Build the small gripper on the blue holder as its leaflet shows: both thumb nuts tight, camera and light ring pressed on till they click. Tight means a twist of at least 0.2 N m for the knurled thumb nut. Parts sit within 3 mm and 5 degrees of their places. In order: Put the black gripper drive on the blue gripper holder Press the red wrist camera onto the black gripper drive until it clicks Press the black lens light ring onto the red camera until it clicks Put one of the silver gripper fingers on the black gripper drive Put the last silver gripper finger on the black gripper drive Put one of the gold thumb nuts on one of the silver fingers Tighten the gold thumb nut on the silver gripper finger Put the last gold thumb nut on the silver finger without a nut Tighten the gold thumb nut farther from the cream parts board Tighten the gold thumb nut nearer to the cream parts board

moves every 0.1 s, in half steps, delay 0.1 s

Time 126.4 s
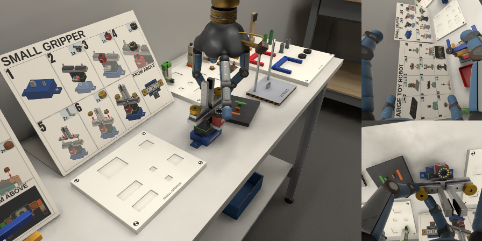C536 R520605432500600500400500509022t500479679i646500657m501521679r354500657e624534442 L410553294510550586596519478195t500610679i610500679m500390679r390500679e479574191

R504498500500592500500i492500506r508500506e496516496
R502498500500592500500i492500506r507500506
R502498500500592500500i493500505r507500505e498516496
R504500500500592500500i495500504
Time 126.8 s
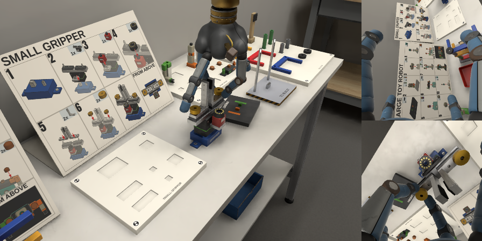C536 R520605432500600500432500573021t500480679i637500665m500520679r363500665e624538441 L410553294510550586596519478195t500610679i610500679m500390679r390500679e479574191

R504500502500592500500i496500503r501500500e493520495
R502498500500592500500r502500501
R502498500500578500500t500503498m499496498r501500501e493518495
R502500500500512500500t500501499i501500500m500499499r501500501
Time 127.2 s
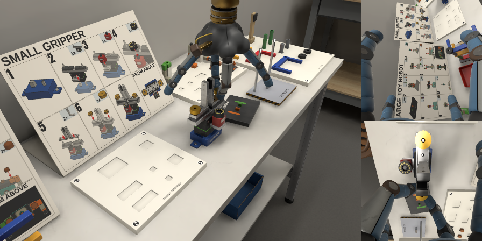C536 R520605432500600500495500600021t500480679i632500668m500520679r367500667e624542440 L410553294510550586596519478195t500610679i610500679m500390679r390500679e479574191

R504500500500442502500t500499500i501500499m500501500e494486503
R504498500500412502500t500499500m501502500
R504498502500406500500t500498500m501502500e496478504
R502498500500406500500t500498500m501502500
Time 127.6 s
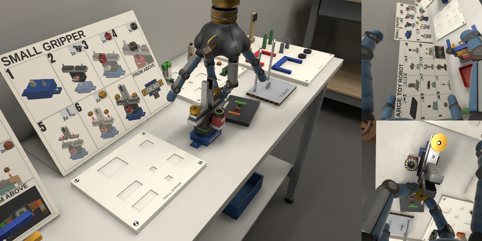C536 R520605432500600500455500589024t500478679i633500668m500522679r367500668e625540441 L410553294510550586596519478195t500610679i610500679m500390679r390500679e479574191

R502498500500408502500t500496500m500503500e494482503
R504498500500408500500t500497500i503500498r497500498
R504498500500408500500i508500495r492500494
R502500500500408500500t500505500i512500491m500495500r487500490e496484502
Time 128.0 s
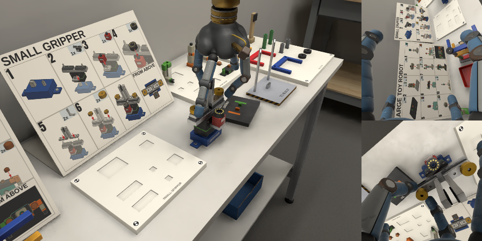C536 R520605432500600500407500537031t500475679i635500666m500525679r366500667e625536442 L410553294510550586596519478195t500610679i610500679m500390679r390500679e479574191

R502498502500408500500
R502498502500422500500t500505500m500494500
R502500500500488502500t500502499m500496498e494500499
R504498500500560500500t500503498i499500500m500494497r502500502
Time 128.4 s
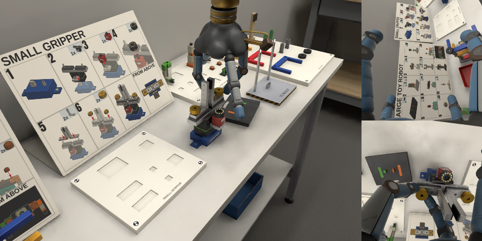C536 R520605432500600500402500479022t500479679i644500660m500520680r354500658e624533442 L409553294510550586596519478195t500610679i610500679m500390679r390500679e479574191

R504498500500590500500i497500502m500495497r505500504e494514497
R502500500500594500500t500504499i497500503m499494498r506500505
R504498500500592500500t500504499m498495498e496516496
R504498500500592500500i501500499r505500504
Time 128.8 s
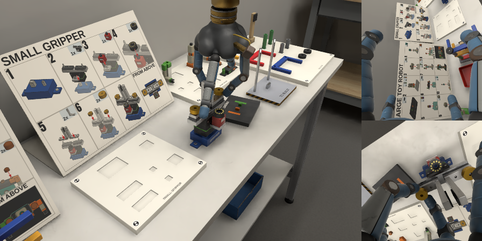C536 R520605432500600500410500544020t500480679i638500665m501520679r360500662e624536442 L410553294510550586596519478195t500610679i610500679m500390679r390500679e479574191

R502500500500592500500r505500504e496516496
R502500500500592500500i498500501m498494497
R502500500500592500500i497500502m499494497e495520494
R502500500500592500500i496500503
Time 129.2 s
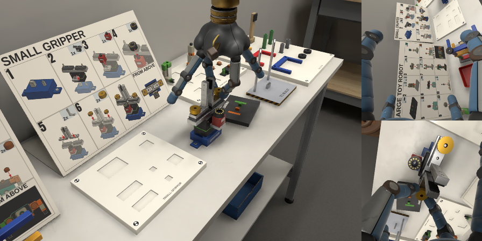C536 R520605432500600500462500592020t500480679i637500665m500520679r364500666e624539441 L410553294510550586596519478195t500610679i610500679m500390679r390500679e479574191

R504500500500578500500t500503499m500496498e498514496
R504500500500512502500t500501499i501500500m500499499
R502498500500442502500t500499500i502500498m500501500
R502498502500410500500t500498500m500501500e492482503
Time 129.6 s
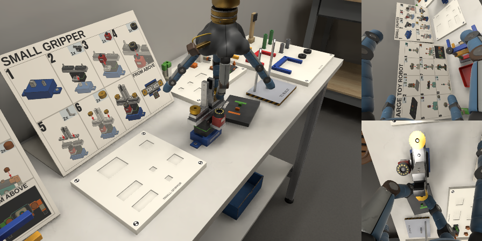C536 R520605432500600500490500599021t500480679i636500666m500521679r365500667e625542440 L410553294510550586596519478195t500610679i610500679m500390679r390500679e479574191

R504500502500406500500t500498500i501500499m501502500
R504500500500408500500t500498500m500502500e498478504
R502498500500408500500t500496500i502500498m500505500r498500498
R502496500500408500500t500497500i505500496m500503500r494500495
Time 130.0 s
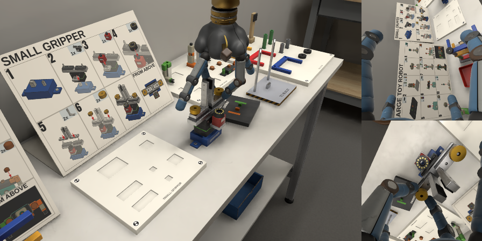C536 R520605432500600500426500567026t500477679i637500665m500523680r365500667e625538441 L410553294510550586596519478195t500610679i610500679m500390679r390500679e479574191

R504498500500408502500i507500495r492500493e498486502
R504498500500408502500t500506499i508500494m500494499r491500493
R504498502500408500500e492486501
R502500500500422500500t500506500m500494500
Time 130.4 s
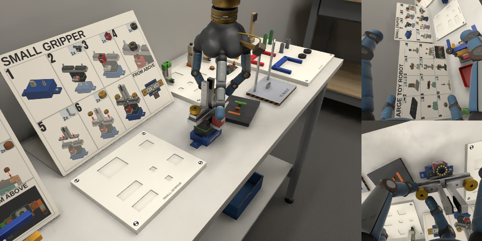C536 R520605432500600500400500501025t500478679i645500658m500523679r356500659e625534442 L410553294510550586596519478195t500610679i610500679m500390679r390500679e479574191

R502500500500488500500t500501499m500497498
R502500500500560500500t500502498i497500503m500496497r503500503e496508498
R502500500500590500500t500504498i495500505m500494497r505500504
R504498500500592500500i494500505r506500505e494514497
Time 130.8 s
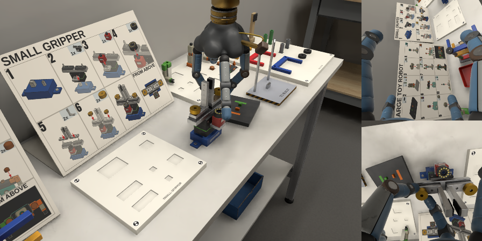C536 R520605432500600500400500509021t500479678i645500659m501520678r355500659e625534442 L410553294510550586596519478195t500610679i610500679m500390679r390500679e479574191

R504498500500592500500i495500504m499496499r505500504
R502498500500592500500m499495498r506500505e496516496
R502498500500592500500r506500504
R502498500500592500500e493520495
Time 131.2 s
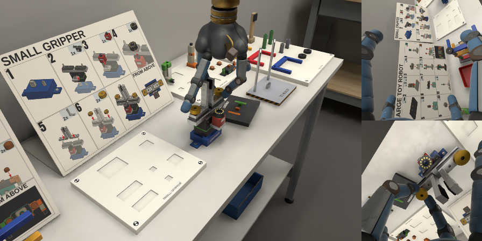C536 R520605432500600500431500573020t500480679i636500666m501520679r363500665e625537441 L410553294510550586596519478195t500610679i610500679m500390679r390500679e479574191

R502500500500592500500e493518495
R502498500500592500500i503500498r503500502
R504498500500586500500e495520494
R504500500500552500500
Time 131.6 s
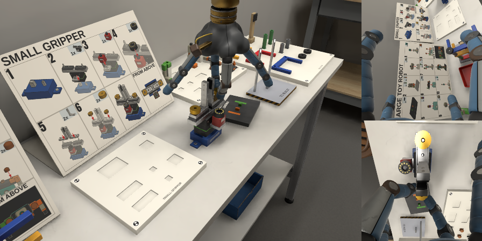C536 R520605432500600500496500600020t500480679i636500666m500520679r367500668e624542440 L410553294510550586596519478195t500610679i610500679m500390679r390500679e479574191

R502498500500516502500
hold
hold
R504500500500460500500t500503499m499496499e494486503
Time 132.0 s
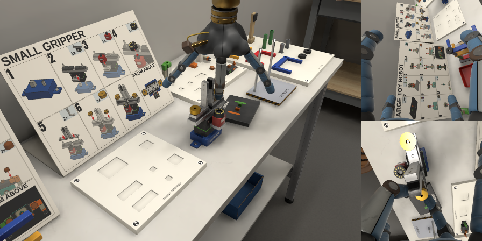C536 R520605432500600500511500599020t500480679i638500665m500520679r369500669e625543440 L410553294510550586596519478195t500610679i610500679m500390679r390500679e479574191

R502498500500420500500t500501500m500499500
R502498500500408500500t500499500m501500500
R504500500500408500500t500499500m502501500e498480504
R504500502500408500500t500498499m502502499
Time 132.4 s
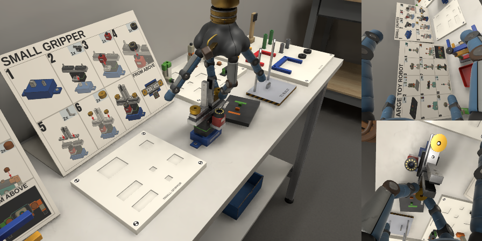C536 R520605432500600500455500589023t500479679i638500665m499521680r369500669e624540441 L409553294510550586596519478195t500610679i610500679m500390679r390500679e479574191

R504498502500408500500t500497499m501502499
R504498500500408500500t500496499m500504499e496484502
R502498500500408502500t500497500i503500498m500503500r495500496
R502498500500408502500t500504500i508500493m500496500r485500489e496482502
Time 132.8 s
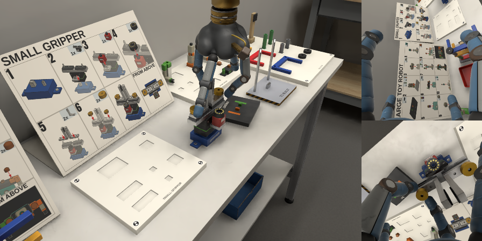C536 R520605432500600500407500537029t500475678i638500665m500524679r369500669e625536442 L410553294510550586596519478195t500610679i610500679m500390679r390500679e479574191

R504498500500408500500t500504500m500496500
R502498500500422500500t500505500m500495500
R502500500500488500500t500501500m500499500
R504498500500558500500t500502499i501500499m500495498r501500501e496504498
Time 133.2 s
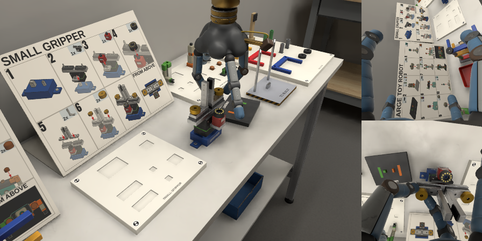C536 R520605432500600500402500479022t500479679i643500660m500521679r355500659e625533442 L410553294510550586596519478195t500610679i610500679m500390679r390500679e479574191

R504498500500590500500i498500501r503500503
R502500500500594500500t500503499i497500503r505500504
R502500500500592500500i498500502m498495498r505500504e494516497
R504498502500592500500r504500503
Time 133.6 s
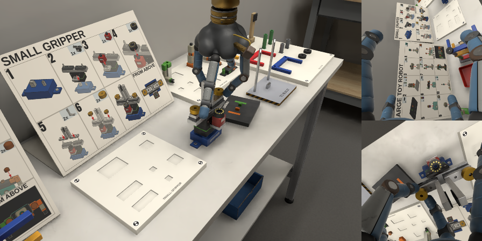C536 R520605432500600500410500544021t500479679i639500664m501520679r359500662e625536442 L410553294510550586596519478195t500610679i610500679m500390679r390500679e479574191

R504498500500592500500i499500501r505500504e496514496
R504500500500592500500r505500504
R504500500500592500500
R502498502500592500500e495520494
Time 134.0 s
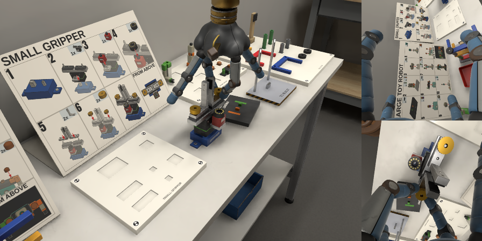C536 R520605432500600500461500592021t500480679i638500664m501521679r365500666e624539441 L409553294510550586596519478195t500610679i610500679m500390679r390500679e479574191

R502500500500580500500t500502499m499496498r500500499
R504500500500512500500t500501499m500499499r499500499e494502499
R504498500500440502500t500499500m500501500
R502498500500412502500m500502500e496480504
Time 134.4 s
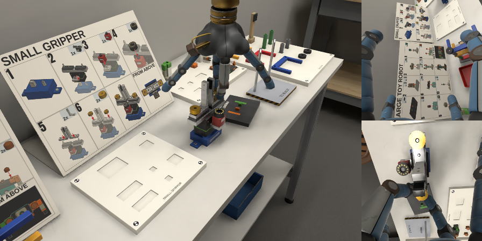C536 R520605432500600500489500599022t500479679i638500664m500521679r365500666e624542440 L410553294510550586596519478195t500610679i610500679m500390679r390500679e479574191

R502498500500406500500t500498500m501502500
R502498500500406500500t500497500m501503500e494480503
R504498502500408500500t500497500m500503500
R504498502500408500500i503500498r496500497e496484502
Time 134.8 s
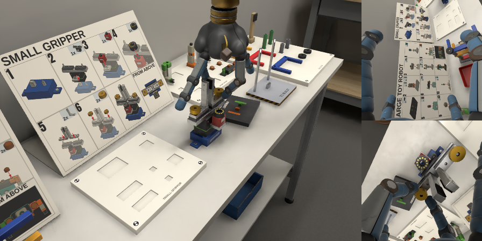C536 R520605432500600500426500567027t500476679i638500664m501523679r364500666e624537441 L409553294510550586596519478195t500610679i610500679m500390679r390500679e479574191

R502500500500408502500i505500496r493500495
R502498500500408502500t500504500i507500493m499495500r490500492e496484502
R504498500500408500500t500505500
R504498500500422500500t500505500m500494500
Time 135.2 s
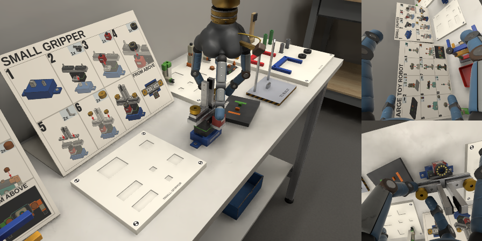C536 R520605432500600500400500501026t500477679i642500662m500523679r356500660e625534442 L410553294510550586596519478195t500610679i610500679m500390679r390500679e479574191

R502500500500490500500t500502499m500497498r499500499e492498499
R502498500500560500500t500503498i502500498m500495497r503500502e496504498
R502498500500588500500i501500500r505500504
R504498500500594500500t500504498i499500500m499495498r507500505
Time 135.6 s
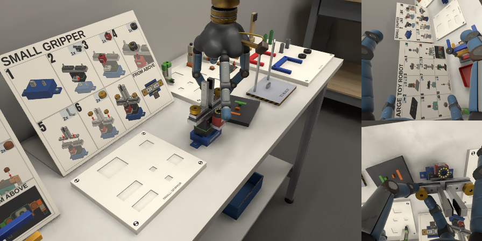C536 R520605432500600500400500509021t500479679i640500663m501520679r356500660e625533442 L410553294510550586596519478195t500610679i610500679m500390679r390500679e479574191

R504498500500594500500i499500500r508500506e496516496
R502498500500592500500i496500503r507500505
R502498500500592500500i494500505r505500504e496514496
R504498500500592500500i494500504r504500503
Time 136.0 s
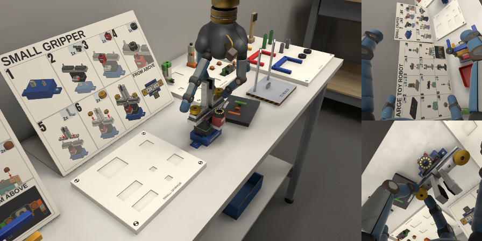C536 R520605432500600500432500573021t500480679i637500665m500520679r365500666e625537441 L410553294510550586596519478195t500610679i610500679m500390679r390500679e479574191

R504498500500592500500e493520495
R502498500500592500500
R502498500500578500500t500503499m499496498e498514496
R504500500500512500500t500501500m500499500
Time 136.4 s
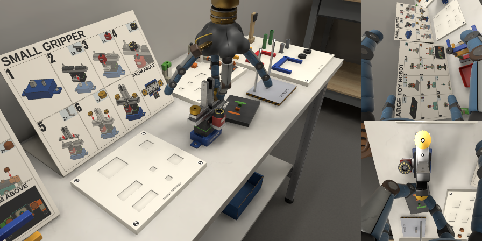C536 R520605432500600500496500600021t500480679i632500668m500520679r368500668e624541440 L410553294510550586596519478195t500610679i610500679m500390679r390500679e479574191

R502498500500440502500t500499500m500501500r499500500
R502498500500410502500m501502500e496480504
R504500500500406500500t500498500m501502500
R504498502500408500500t500497500m501502500r501500500
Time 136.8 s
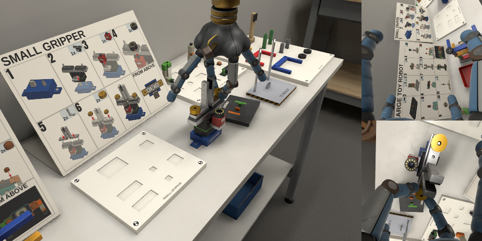C536 R520605432500600500455500589024t500478679i632500668m500522679r366500668e625539441 L410553294510550586596519478195t500610679i610500679m500390679r390500679e479574191

R504498502500408500500t500497500m500503500e494482503
R504500500500408500500i506500496r495500496
R502498500500408500500i509500494r490500493e492486501
R502498500500408500500t500505500i513500490m499495500r488500490e496480502
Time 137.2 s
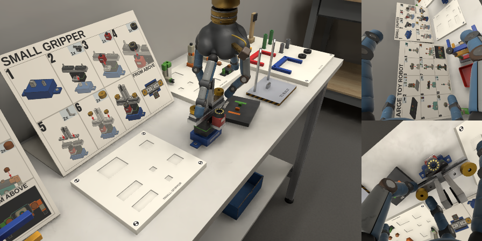C536 R520605432500600500407500537030t500475679i635500666m501525679r365500666e625536442 L410553294510550586596519478195t500610679i610500679m500390679r390500679e479574191

R502498500500408500500
R502500500500422500500t500506500m500494500
R502498500500490502500t500503499i501500499m500496498r496500497e498498500
R504498500500560502500t500503498i495500504m501495497r498500498
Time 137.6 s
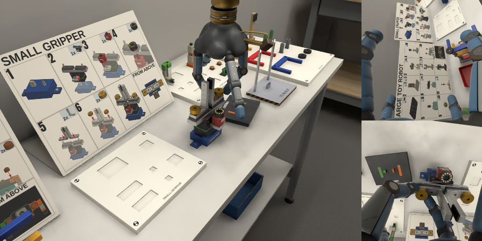C536 R520605432500600500402500479021t500479680i646500658m500520680r359500662e624533442 L410553294510550586596519478195t500610679i610500679m500390679r390500679e479574191

R504498502500588500500t500505497i492500506m500494497r501500500
R502498500498594500500t500505498i493500506r504500503e496514496
R502498500498594500500i494500505r508500506
R504498500500592500500i495500504m498494498
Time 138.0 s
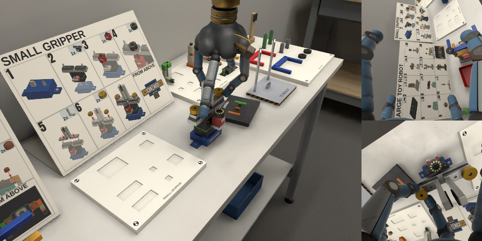C536 R520605432500600500410500544020t500480679i639500663m501520679r360500662e625535442 L410553294510550586596519478195t500610679i610500679m500390679r390500679e479574191

R502500500500592500500i494500504r507500505e496516496
R502500500500592500500
R504498500500592500500
R504498500500592500500e493518495
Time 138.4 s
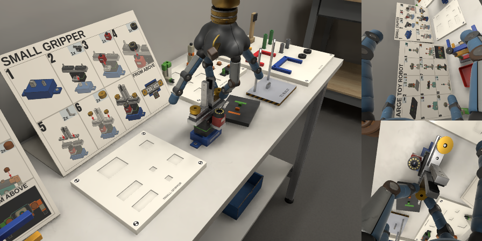C536 R520605432500600500462500592020t500480679i632500668m500520680r367500668e625539441 L410553294510550586596519478195t500610679i610500679m500390679r390500679e479574191

R502500500500578500500t500503499m499495498
R502500500500512500500t500501499m500498499
R504498500500440500500t500499500m500501500e494486503
R504498500500410500500t500499500
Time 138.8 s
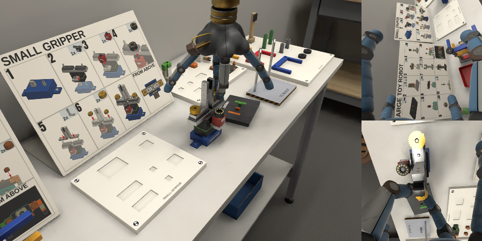C536 R520605432500600500490500599021t500480679i632500668m499520680r368500668e624542440 L410553294510550586596519478195t500610679i610500679m500390679r390500679e479574191

R504498500500406500500t500498500m501502500e498480504
R502500502500408500500t500498500m501502500
R502498502500408500500t500495499i503500498m501505499r497500498e496484502
R502498500498408500500t500497499i508500494m500504499r492500494
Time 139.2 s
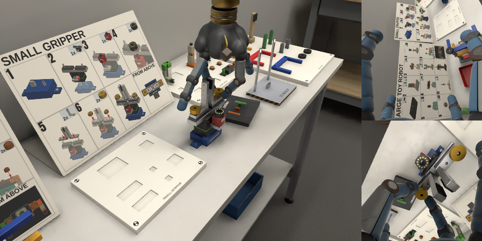C536 R520605432500600500426500567026t500477680i632500668m500523680r368500668e625537441 L410553294510550586596519478195t500610679i610500679m500390679r390500679e479574191

R502498500500408500500i510500492m500502499r490500492e498484502
R502500500500408502500t500505500i511500492m500494500r489500491
R504498500500408500500m500495500e498484502
R504500500500422500500t500505500m500494500
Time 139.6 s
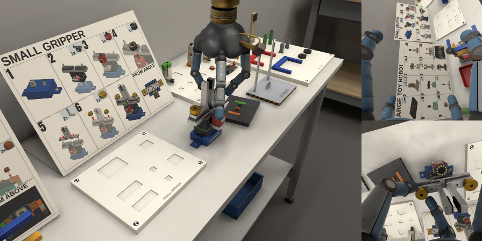C536 R520605432500600500400500501027t500477679i644500659m500523679r357500659e625534442 L410553294510550586596519478195t500610679i610500679m500390679r390500679e479574191

R502498500500488500500t500501499m500497498r499500499
R502498500500560500500t500503498i496500503m500495497r504500504e498508498
R502498500500590500500i494500505r506500505
R504498502500594500500i493500506r507500506
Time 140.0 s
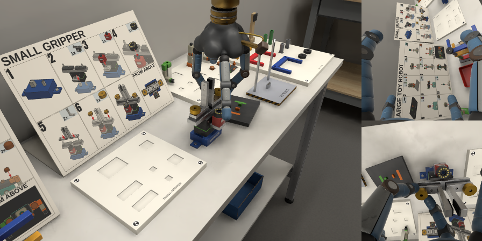C536 R520605432500600500400500509021t500479678i643500660m501520678r356500659e624533442 L409553294510550586596519478195t500610679i610500679m500390679r390500679e479574191

R504498500500592500500t500503499i492500506m499496499r507500506e496516496
R504498500500592500500i493500505r508500505
R502498500500592500500r504500503e496516496
R502500500500592500500i497500502m498496498
